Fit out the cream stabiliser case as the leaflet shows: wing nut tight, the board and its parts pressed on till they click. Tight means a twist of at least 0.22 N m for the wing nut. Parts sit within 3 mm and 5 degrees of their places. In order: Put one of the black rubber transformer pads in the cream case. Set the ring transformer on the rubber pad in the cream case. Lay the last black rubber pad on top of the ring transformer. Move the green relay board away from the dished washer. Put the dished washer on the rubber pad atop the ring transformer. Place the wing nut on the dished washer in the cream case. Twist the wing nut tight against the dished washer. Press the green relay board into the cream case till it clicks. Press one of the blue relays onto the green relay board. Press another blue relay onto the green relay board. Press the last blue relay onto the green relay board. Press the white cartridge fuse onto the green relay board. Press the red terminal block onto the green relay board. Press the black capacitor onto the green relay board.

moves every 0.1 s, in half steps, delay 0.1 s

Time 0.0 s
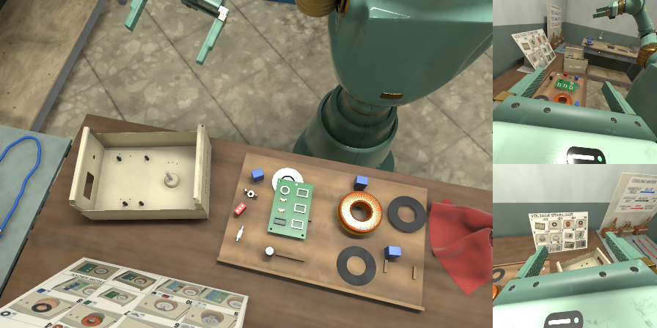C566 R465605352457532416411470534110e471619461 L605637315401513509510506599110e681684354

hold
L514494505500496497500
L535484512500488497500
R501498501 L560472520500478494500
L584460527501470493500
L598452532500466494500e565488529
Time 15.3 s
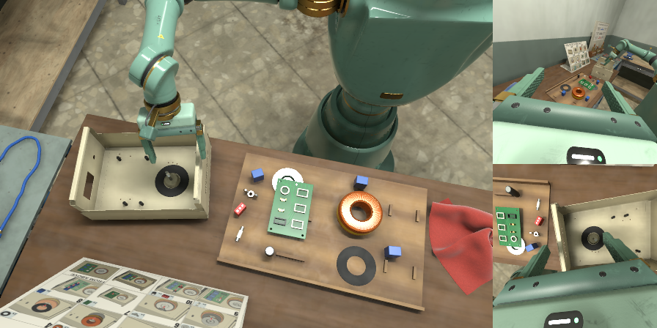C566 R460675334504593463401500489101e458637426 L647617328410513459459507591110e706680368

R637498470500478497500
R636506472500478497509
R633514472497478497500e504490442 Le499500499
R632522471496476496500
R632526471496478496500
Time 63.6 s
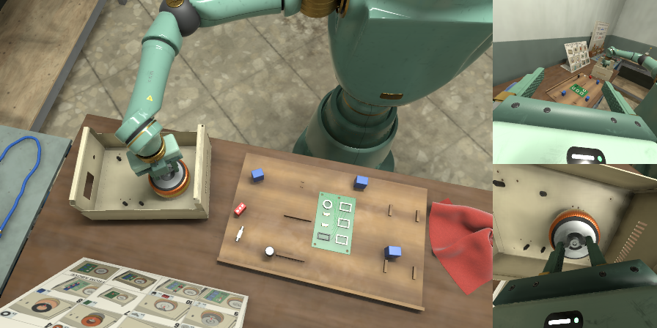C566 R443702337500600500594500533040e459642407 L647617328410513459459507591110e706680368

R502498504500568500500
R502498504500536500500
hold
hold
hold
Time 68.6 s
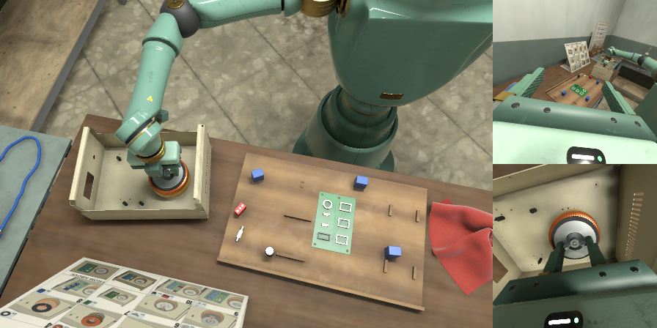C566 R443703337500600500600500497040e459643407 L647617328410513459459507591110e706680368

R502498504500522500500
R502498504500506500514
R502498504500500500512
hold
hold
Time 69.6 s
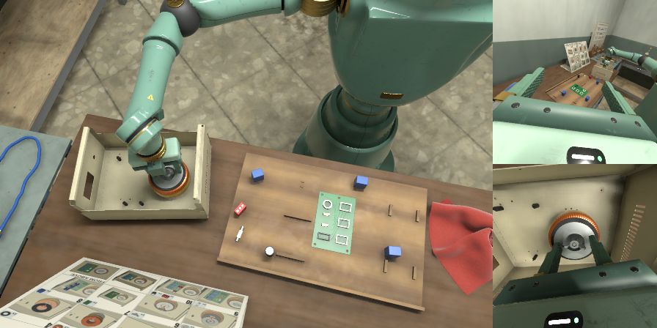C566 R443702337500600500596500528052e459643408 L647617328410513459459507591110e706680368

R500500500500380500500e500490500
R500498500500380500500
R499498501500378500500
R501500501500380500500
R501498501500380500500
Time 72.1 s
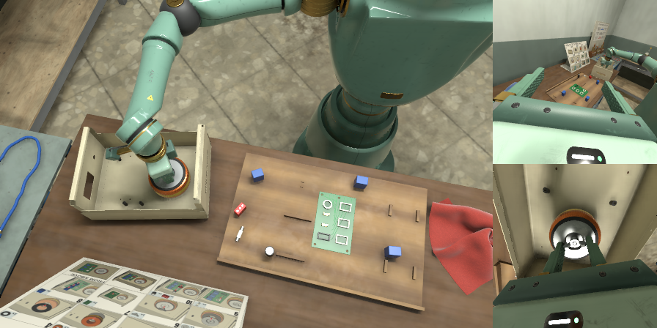C566 R443703337500600500471500596040e459642408 L647617328410513459459507591110e706680368

R500498503500620500500
R500498503500620500500
R500498503500622500500
R500498503500622500500
R500498503500620500500
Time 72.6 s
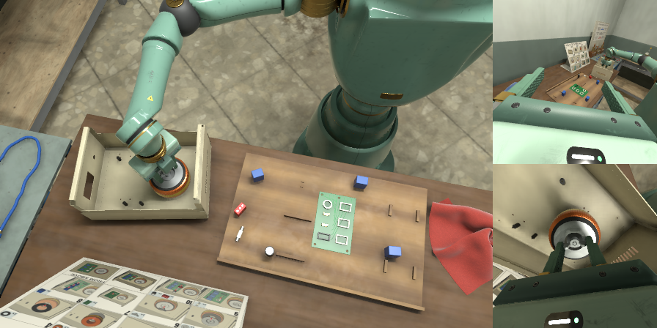C566 R443703337499600500572500570040e459642407 L647617328410513459459507591110e706680368

R500498503500622500500
R500498506500608500500
R502498504500582500500
R502498504501550499500
R502498504501522499500
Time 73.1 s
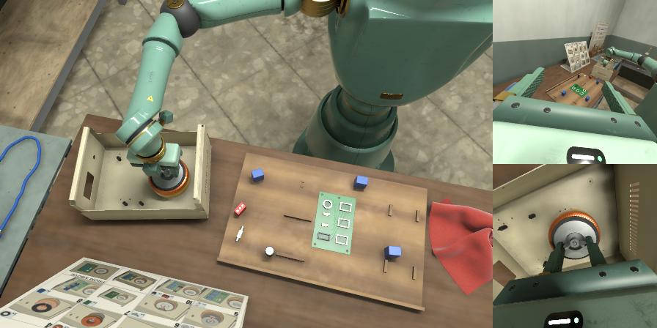C566 R443703337499600500599501487040e459643408 L647617328410513459459507591110e706680368

hold
hold
R502498504500500500514
R502498504500500500512
hold
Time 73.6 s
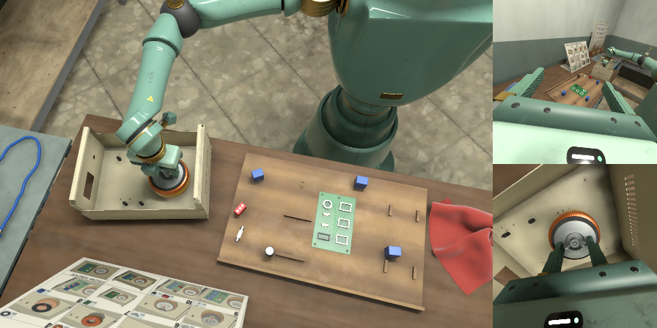C566 R443703337499600500598501481054e459643407 L647617328410513459459507591110e706680368

hold
R500500500500492500500
R501500501500460500500
R501500501500426500500
R499498501500400500500
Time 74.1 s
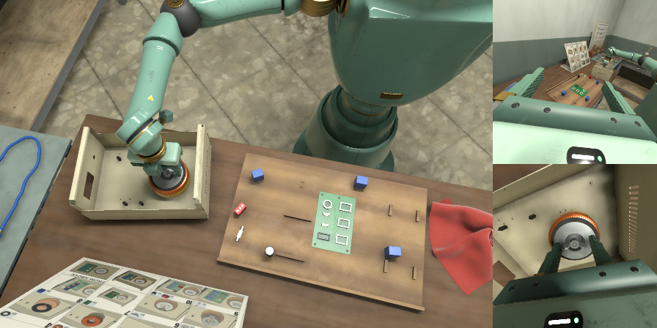C566 R443703337500600500600501493052e459643408 L647617328410513459459507591110e706680368

R500498500500386500500
R500498500500382500500
R501500501500380500500e499488499
R501500501500380500500
R499498501500382500500
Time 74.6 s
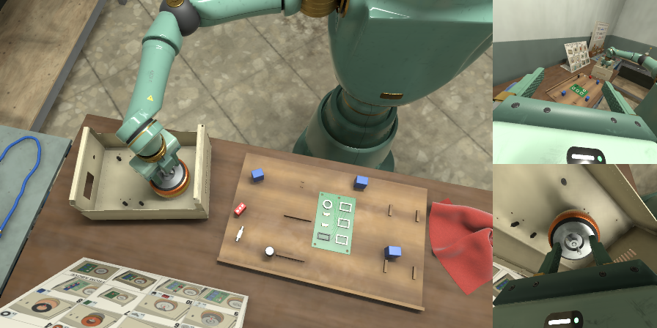C566 R443703337500600501552500586052e459642407 L647617328410513459459507591110e706680368

R499500501500382500500
R500498500500382500500
R500498500500380500500
R500498500500380500500
R500500500500380500500
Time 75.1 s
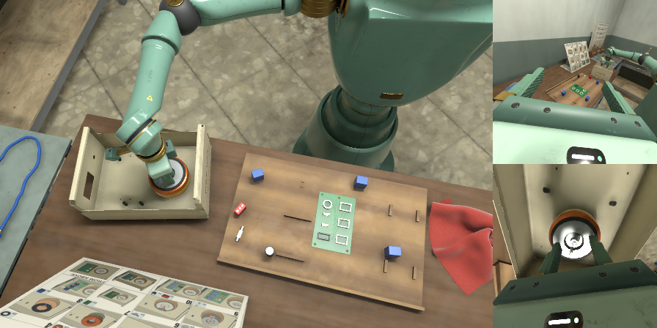C566 R443703337500600501450499586052e459641407 L647617328410513459459507591110e706680368

R501500501500384500500
R501500501499406499500
R499498501499434499494
R499498501500466500500
R500498500500488500494
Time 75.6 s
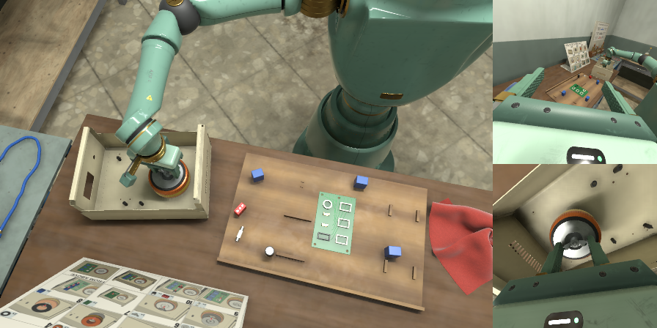C566 R443703337500600501403500522046e459641407 L647617328410513459459507591110e706680368

hold
R500500500500502500494
hold
R501500501500506500494
R501500501500538500500
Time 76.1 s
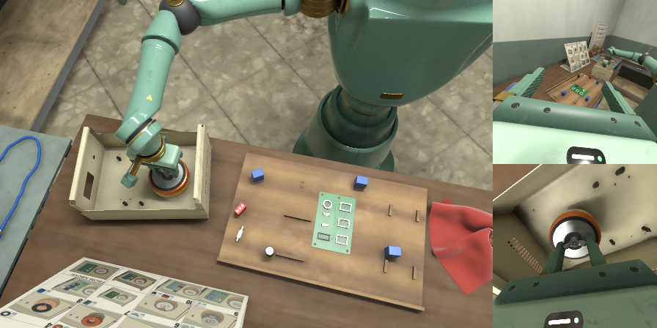C566 R443703338500600501402500521040e459641407 L647617328410513459459507591110e706680368

R500500500500574500500
R500500500500600500500
R500500500500612500500
R500500500500620500500
R499500501501620501500
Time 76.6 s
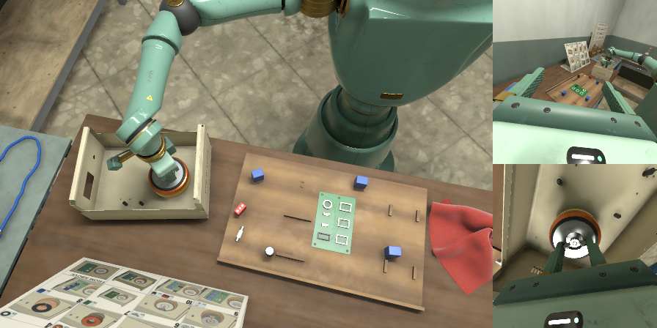C566 R443703337500600500444500583040e459642407 L647617328410513459459507591110e706680368

R499500501501620501500
R499500501501620501500
R500500503500620500500
R500500503500618500500e500496503
R500500503501618499500
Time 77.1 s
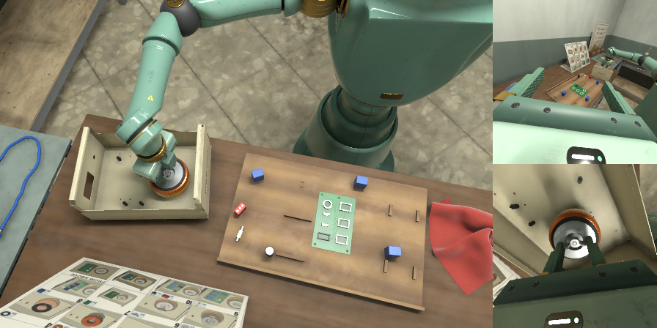C566 R443703337500600500547500588040e459643408 L647617328410513459459507591110e706680368

R500500503501620499500
R499500504503620500500
R500500506501616499500
R502500504500594500500
R502500504501566499500
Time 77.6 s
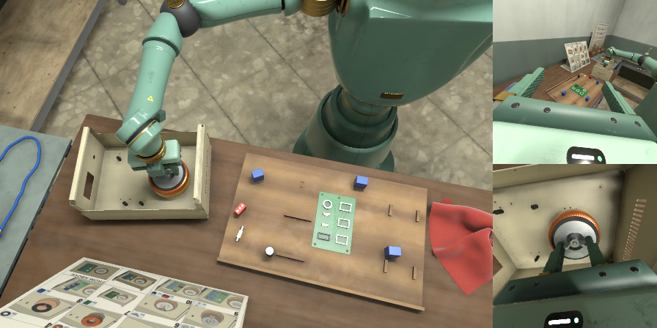C566 R443703337499600500600501504040e459643407 L647617328410513459459506591110e706680368

R502500504501536499500
R502500504501512499514
R502500504501502499512
hold
hold
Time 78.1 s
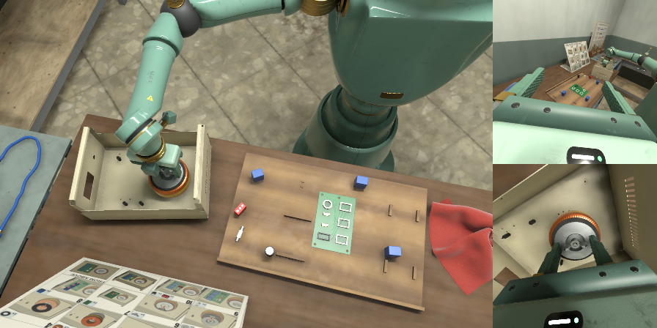C566 R443703338500600501598500481052e459643407 L647617328410513459459507591110e706680368

R501498501500492500500
R501498501500460500500
R501498501500424500500
R500500500500398500500
R500500500500386500500
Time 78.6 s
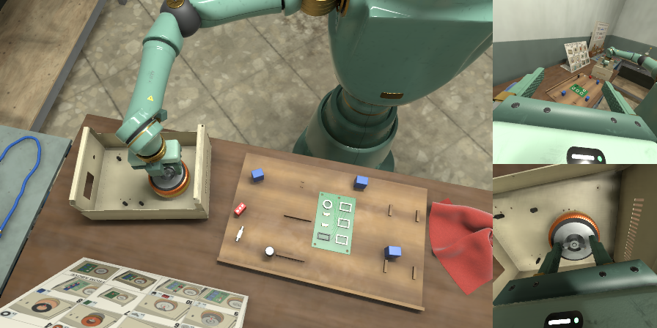C566 R444703338500600501598500518052e459643407 L647617328410513459459507591110e706680368

R500498500499380499500
R500498500499378499500
R499500501500380500500
R499500501499380501500
R501498501499380501500
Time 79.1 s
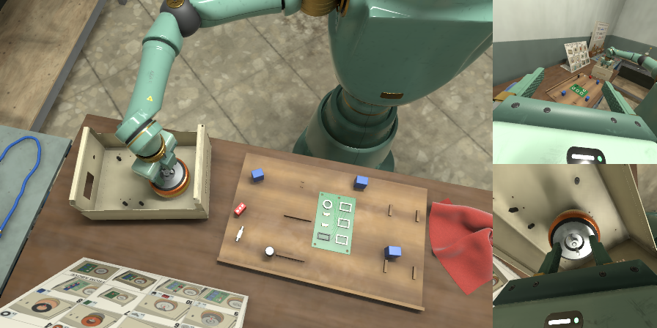C566 R443703337500600501531499595052e459643407 L647617328410513459459507591110e706680368

R501498501500378500500
R500498500500380500500e498488496
R500500500500380500500
R499498501500380500500
R500500503500384500500
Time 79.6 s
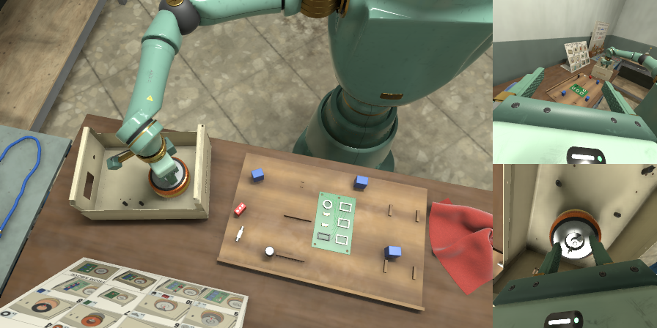C566 R443703337500600501430499571052e459641407 L647617328410513459459507591110e706680368

R499498501500404500500
R500498500500434500494
R500500500500466500500
R501500501499488499494
hold
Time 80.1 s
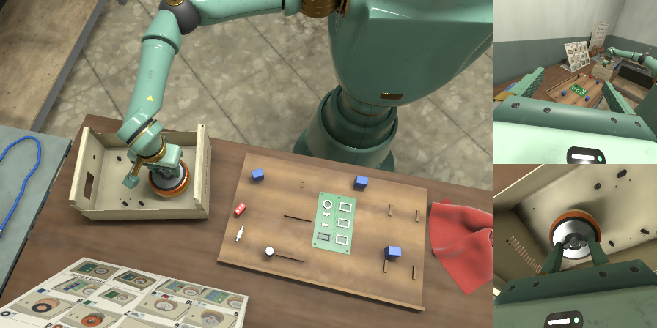C566 R443703337499600501401499517041e459641407 L647617328410513459459507591110e706680368

R501498501500500500494
hold
R501498501500506500494
R501498501500540500500
R501500501500576500500
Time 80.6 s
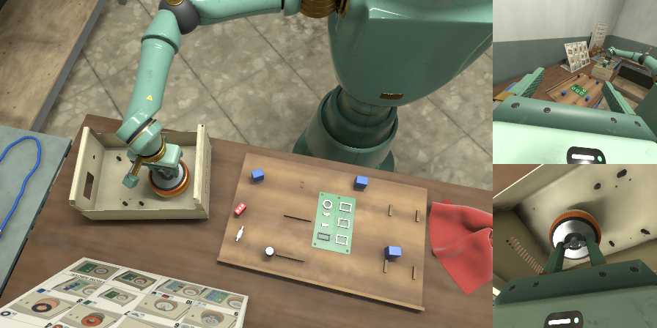C566 R443703337500600500402500520040e459641408 L647617328410513459459507591110e706680368

R501500501500602500500
R501500501500614500500
R501500501500620500500
R500500503500622500500
R500500503500620500500
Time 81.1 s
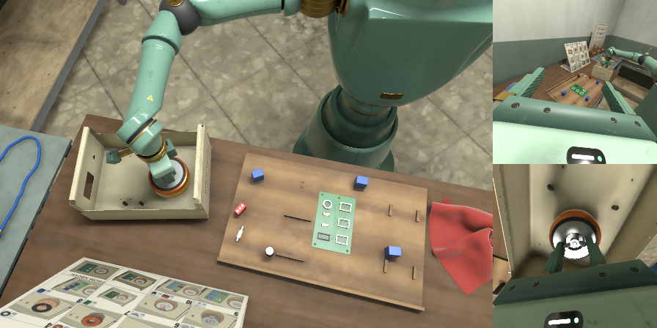C566 R443703337499600500461499592040e459641408 L647617328410513459459507591110e706680368

R500500503500622500500
R500500503500622500500
R500500503500622500500
R500500503500622500500
R500500503500620500500
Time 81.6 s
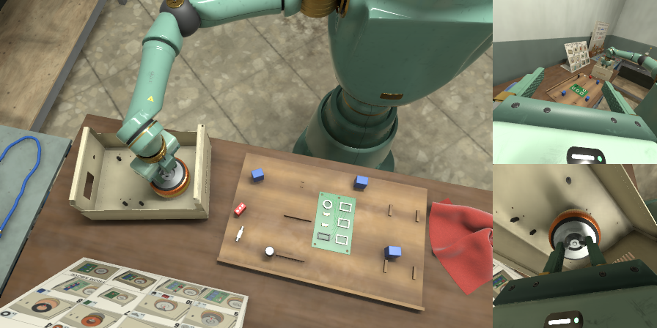C566 R443703337499600501564500577040e459642407 L647617328410513459459507591110e706680368

R500500503500620500500
R502500504500616500500
R502500504500594500500e500494506
R502500504500568500500
R502500504500536500500
